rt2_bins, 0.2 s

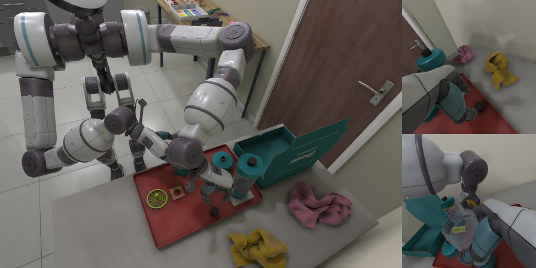R 614 262 150, -4 84 -54, 100 5 1, 80, tips 22 6 153, 30 107 155, 6 106 155. L 817 330 86, 17 -3 -99, -16 -99 1, 24, tips 21 -27 153, 22 -89 155, 8 -55 93. Base. Camera 1112 94 824, -61 29 -74, 33 94 9

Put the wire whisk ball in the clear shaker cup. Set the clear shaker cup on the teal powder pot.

0 128 128 128 128 128 128 115 128 128 128 128 128 128 128 128 128 128 128 128 128 128 128 202 128 128 128 128 128 128 128 128 128 128 128 128
